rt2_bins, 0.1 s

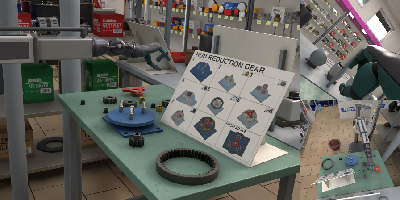R 765 510 178, 61 31 -72, 56 47 68, 23, tips 15 18 122, 16 76 123, 6 36 87, -9 32 78, -18 32 70. Base. Camera 982 -986 480, -17 94 -30, 98 19 5

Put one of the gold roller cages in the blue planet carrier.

0 124 130 118 114 133 127 192 128 128 128 128 128 128 128 128 128 128 128 128 128 128 128 128 128 128
